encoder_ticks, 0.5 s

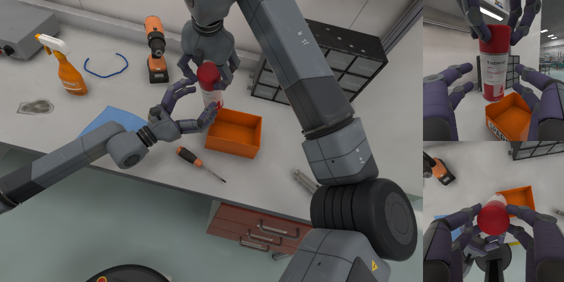R joints 83 36 -61 86 -115 102 -41, 708 -116 301, 34 -5 -94, -13 -99 1, 46, tips 23 -32 175, 22 33 175, -22 31 175, -22 -30 175. L joints 20 24 -39 96 -148 -9 -95, 705 -106 209, 76 -60 27, -61 -79 -6, 85, tips 22 52 176, 22 -52 176, -22 -53 176, -22 53 176. Torso joints 690. Camera 223 -178 707, 57 1 -82, 22 -97 14
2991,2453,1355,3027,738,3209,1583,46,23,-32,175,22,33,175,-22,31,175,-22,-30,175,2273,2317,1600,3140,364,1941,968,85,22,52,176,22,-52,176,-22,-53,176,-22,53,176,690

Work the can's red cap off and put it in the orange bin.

2992,2453,1355,3029,737,3209,1584,31,22,-9,167,24,-2,162,-20,-3,162,-20,3,162,2295,2310,1584,3118,399,1935,939,85,22,52,176,22,-52,176,-22,-52,177,-22,52,176,691
